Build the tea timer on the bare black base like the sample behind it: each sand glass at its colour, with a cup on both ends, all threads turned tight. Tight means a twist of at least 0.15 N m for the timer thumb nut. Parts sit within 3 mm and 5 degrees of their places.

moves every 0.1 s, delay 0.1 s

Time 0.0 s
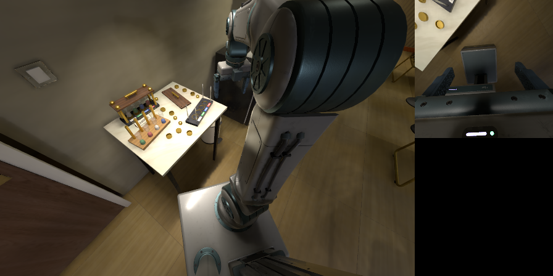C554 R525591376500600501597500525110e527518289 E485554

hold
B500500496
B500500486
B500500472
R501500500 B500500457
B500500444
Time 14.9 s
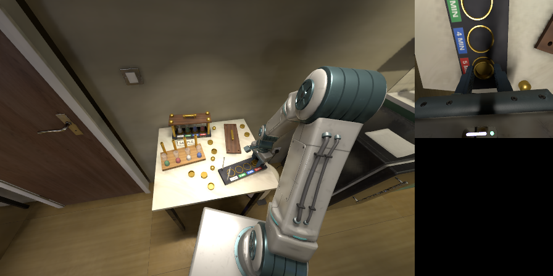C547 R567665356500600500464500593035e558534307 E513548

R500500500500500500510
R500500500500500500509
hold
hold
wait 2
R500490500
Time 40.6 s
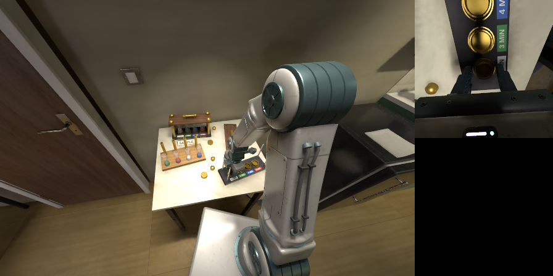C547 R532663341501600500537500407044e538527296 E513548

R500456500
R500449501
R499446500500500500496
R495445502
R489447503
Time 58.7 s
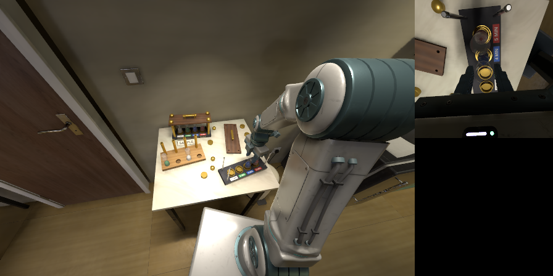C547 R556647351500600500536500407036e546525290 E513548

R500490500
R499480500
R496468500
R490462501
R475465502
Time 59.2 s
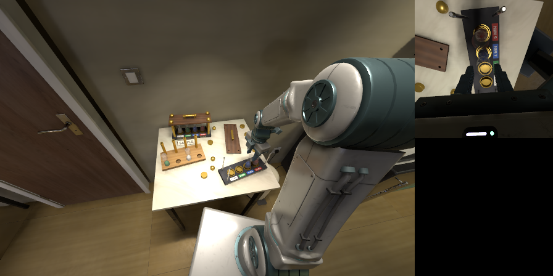C547 R554637351500600500537500407036e546522282 E513548

R460475502500500500504
R450487503
R447496503
R446502503
R445504503
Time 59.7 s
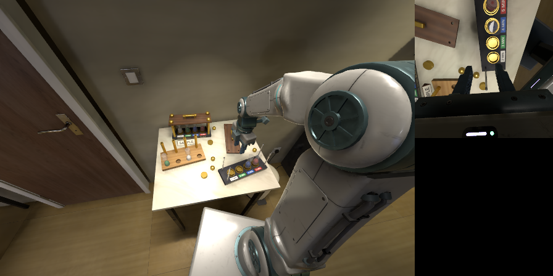C547 R532628352500600501536500407040e541521279 E513548

R446504503
R446504502
R446504503
R446504503
R446504503
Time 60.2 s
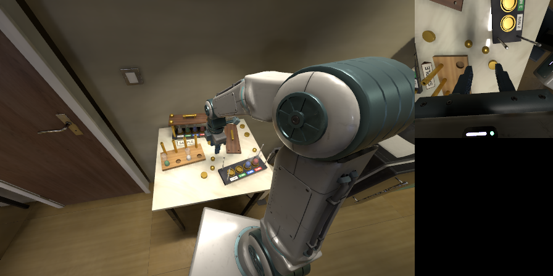C547 R507630353500600500536500407040e535523285 E513548

R446504502
R446504503
R446505503
R446505503
R447505503
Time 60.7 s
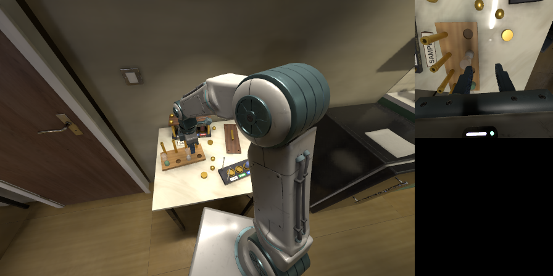C547 R476632354500600500536500407040e521530296 E513548

R447506503
R448509503
R455513502
R465516501
R480516501
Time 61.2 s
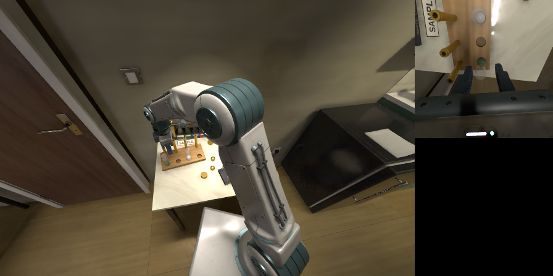C547 R450637356500600500536500407040e507540303 E513548

R492514501
R498508500
hold
hold
R501500500
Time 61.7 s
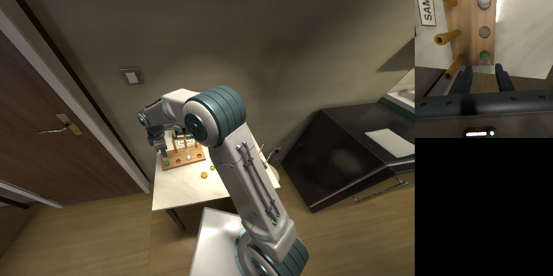C547 R446642356500600500536500407040e504542304 E513548

hold
hold
R496495498
R493492497
R494498497
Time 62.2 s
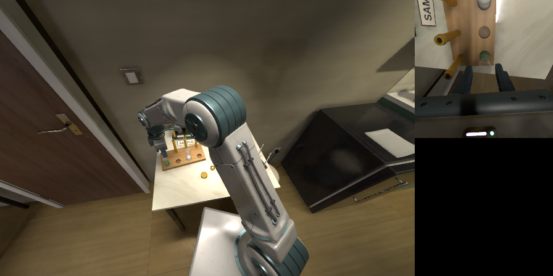C547 R446641356500600500536500407040e504542304 E513548

R498507499
R500508500
hold
hold
hold
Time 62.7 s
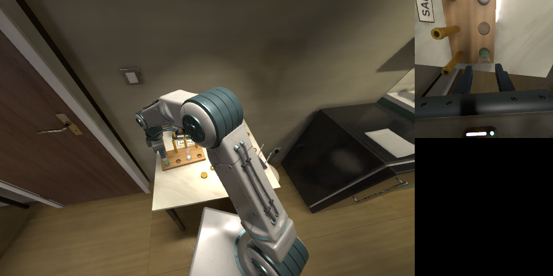C547 R444642355500600500537500407040e503542304 E513548

R501504500
R501508500
R500513500
R500516500
R500517500
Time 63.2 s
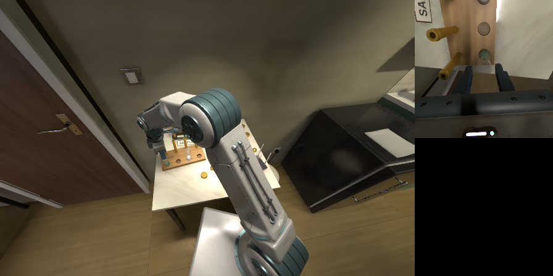C547 R444646355500600500537500407040e502543305 E513548

R501514500
R500508500
R500504499
hold
hold
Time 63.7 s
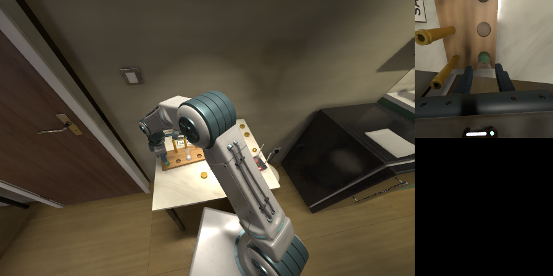C547 R444651355500600500537500407040e501545307 E513548

R500500500500500500485
hold
hold
hold
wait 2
R501490500
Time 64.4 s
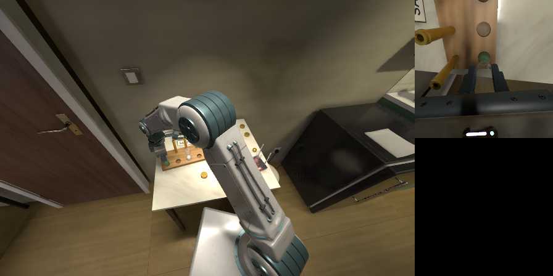C547 R444651355500600500536500407027e501546307 E513548

R501478500
R502465500
R505457500
R513453500
R522452498
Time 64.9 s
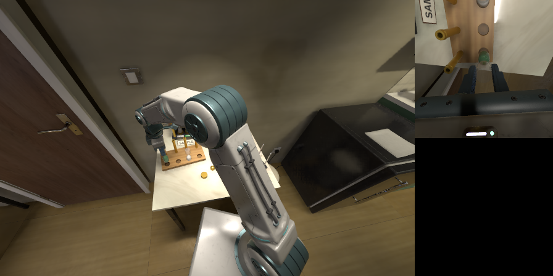C547 R447634355500600500537500407027e507539301 E513548

R534459497
R542467496
R549477496
R552483495499500500500
R554487495
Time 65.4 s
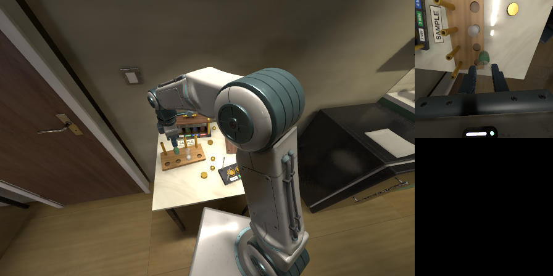C547 R468618353500600500537500407027e522528291 E513548

R554489495
R554490495
R554490495
R554490496
R553489495
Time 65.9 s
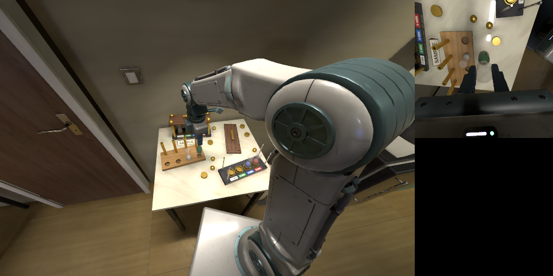C547 R496613350499600500537500407027e535522279 E513548

R554489495
R554490495
R554491495
R553493495
R552502495
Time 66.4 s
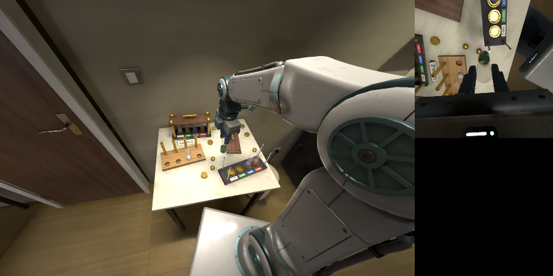C547 R524608348499600500537500407027e543519268 E513548

R550515496
R540530497
R529542497
R517550498
R510552499
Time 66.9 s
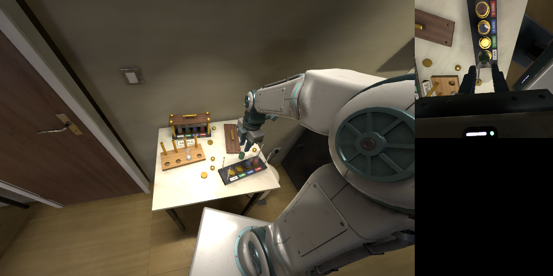C547 R543625346500600500536500407027e544520272 E513548

R504546500
R501536499
R500524499
R500515500
hold
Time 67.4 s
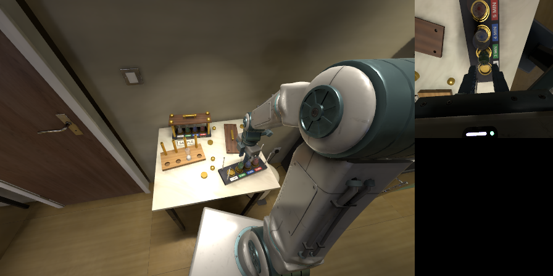C547 R544641346500600500536500407027e543522282 E513548

R500502500
hold
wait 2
R499501500
R499503500
R499505500
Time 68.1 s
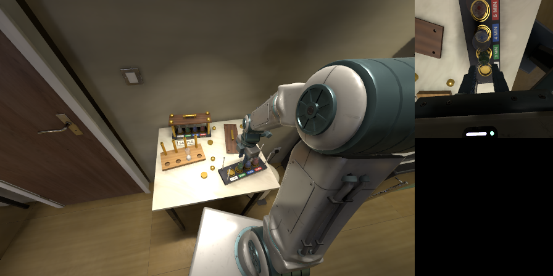C547 R544643346500600500536500407027e543522284 E513548

R499505500
R500505500
R500505500
R500505500
R500505499
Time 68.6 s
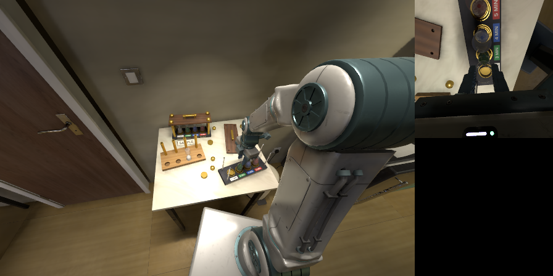C547 R544646346500600500536500407027e542523286 E513548

hold
R500501500500500500509
hold
hold
hold
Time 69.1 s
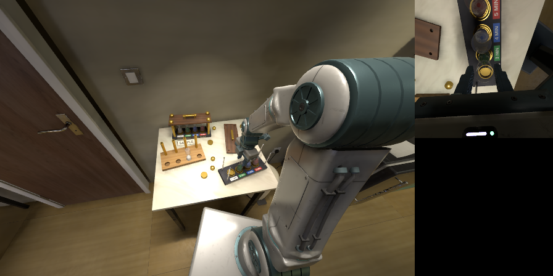C547 R543646346500600500536500407036e542523287 E513548

hold
hold
hold
R501491500
R500480500
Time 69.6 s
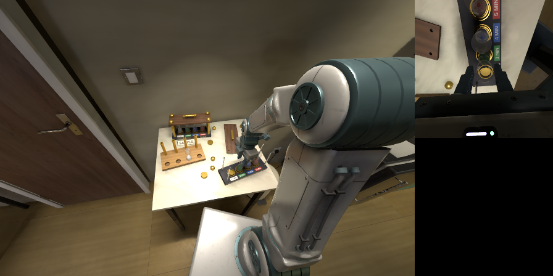C547 R544645346500600500536500407036e542523286 E513548

R497468501
R491463502
R478466506
R464474510500500500504
R455486514
